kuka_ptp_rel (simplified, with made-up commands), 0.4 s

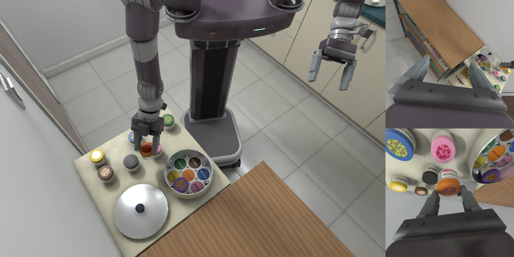R joints 25 39 43 94 1 -26 -1, 447 -373 126, 45 -22 -87, 42 91 -1, 53. L joints 32 -6 60 118 -62 -54 -159, 405 216 317, 76 -36 -53, -32 -93 18, 94. Torso joints 904. Base. Camera 846 -286 889, -51 9 -86, 16 99 1

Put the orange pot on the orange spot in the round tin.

R: PTP_REL {A1 -11.46, A2 2.11, A3 -1.99, A4 -3.39, A5 -2.81, A6 3.35, A7 0.82}
R: GRIP(42.6)
